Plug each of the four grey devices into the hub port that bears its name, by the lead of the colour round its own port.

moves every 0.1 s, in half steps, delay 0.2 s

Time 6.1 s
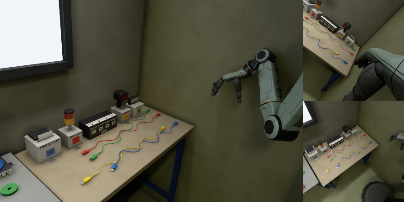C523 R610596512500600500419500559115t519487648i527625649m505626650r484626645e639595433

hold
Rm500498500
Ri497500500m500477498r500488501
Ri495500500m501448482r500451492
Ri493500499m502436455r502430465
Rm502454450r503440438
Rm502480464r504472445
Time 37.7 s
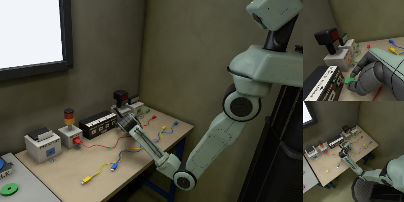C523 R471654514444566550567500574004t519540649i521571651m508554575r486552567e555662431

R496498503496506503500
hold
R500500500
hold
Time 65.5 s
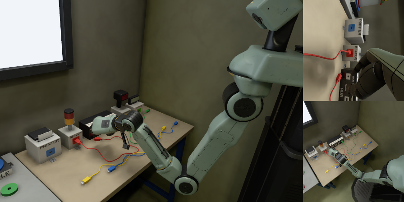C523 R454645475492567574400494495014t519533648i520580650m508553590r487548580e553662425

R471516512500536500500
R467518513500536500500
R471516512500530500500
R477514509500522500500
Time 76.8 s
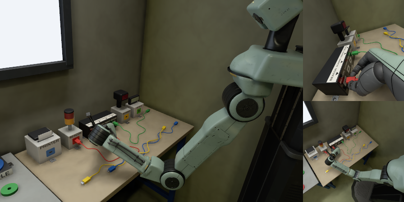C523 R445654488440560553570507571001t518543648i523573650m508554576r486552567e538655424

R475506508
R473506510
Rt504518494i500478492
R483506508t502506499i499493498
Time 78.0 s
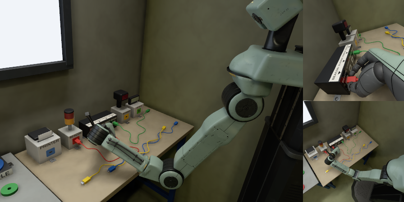C523 R444654489440560553570508571006t517539648i526576651m508554576r486552568e537655424

Rt501498501i497500500m500500507r500499507
Rm500500507r500500505
R508490497i498500500r500500504
R521470489i499500500
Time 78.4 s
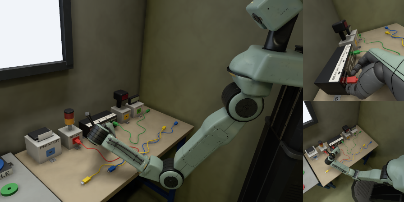C523 R444654489440560553570508571014t519533649i522579650m508553585r487549577e537655424

R541462492500502500500m500500501
R562466509500504498500
R577478529500504498500
R585488542500506498500
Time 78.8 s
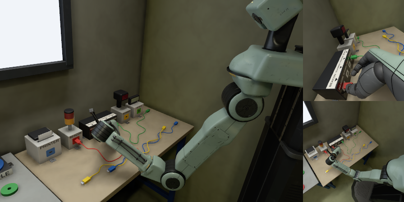C523 R450648487440560553570508571014t519533649i521580650m508553589r487548580e539656424

R588494550499508496500
R585496555501508496500
R581498561501508496500t500505500i500496500
R576500568499508496500t500506500i500494500
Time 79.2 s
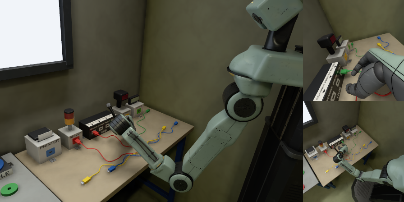C523 R470645497444562555573507568014t519533649i521579650m508553589r487548580e548660426

R569502573499510496500t500506500i500494500
R562506578501510496500t500506500i501494500
R554508583501508496500t500505500i501494500
R551508588501508496500t500505500i501494500
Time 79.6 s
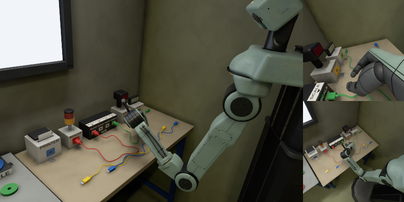C523 R486646513449563558577505563005t520539649i521574651m508553589r487548580e556662430

R551508590500508498500t500505500i501494500
R549510588500510498500t500506500i501494500
R547510588501510496500t500506500i501495500
R545512589501508496500t500503499i500496499
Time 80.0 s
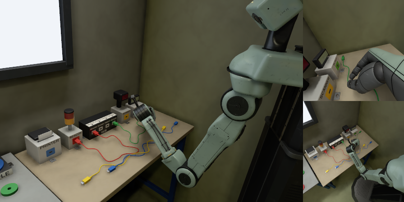C523 R498648533454565560581503559000t520545649i522567651m508553589r487549580e559662436

R543516591501508496500t500508497i501490497m500500498r500500498
R539520591501508496500t500505499i500496499m500500497r500500497
R535522592500508498500t500506499m500500498
R531524592500508498500
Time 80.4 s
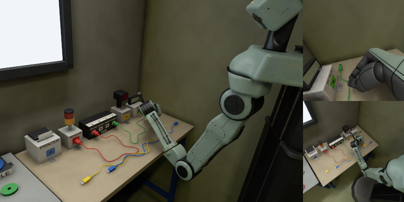C523 R509651553459566563584500554000t519547649i522561650m508553588r487549579e559661443

R526524583502506498500t500503499i500499500r500500501
R517520564502504498500m500500501
R510512539500504498500
R502504516m500500501r500500501
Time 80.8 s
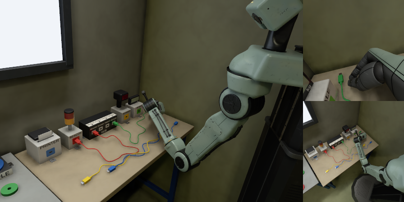C523 R516656572463567565587499550000t519548649i522563651m508553587r487548577e558657453

R498500502m500500501
hold
hold
hold
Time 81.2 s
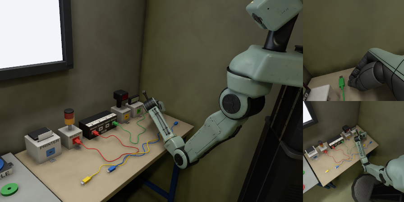C523 R517657575465567565587499549000t519548649i522563651m508553588r487548578e557656456

R491502520
R481504539
R478506544
R481508537502500500500
R489510524
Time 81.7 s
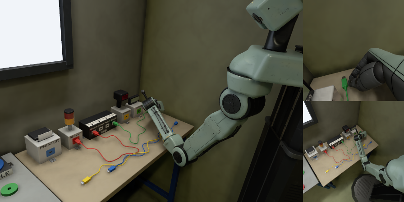C523 R515658580465567565587499548000t519548649i522563651m508553588r487549579e556654459

R495514509500498500500t500504498i501498499
R504514497498494500500t499506497i501495498
R513514490498488500500t499507497i501494498m500500498r500500498
R518512487500484498500t498510496i501493497m500500496r500500496
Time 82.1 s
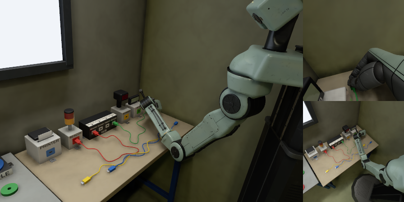C523 R512659585464566566587498549000t521548649i522563651m508553588r487549579e553651463

R520510485500484498500t497510497i501495498
R520510485498484498500t497510496m500500496r500501497
R520510487498484498500t497506497i501499499m500500496r500500497
R518510485498484498500t497502499i500503501m500500496r500501497
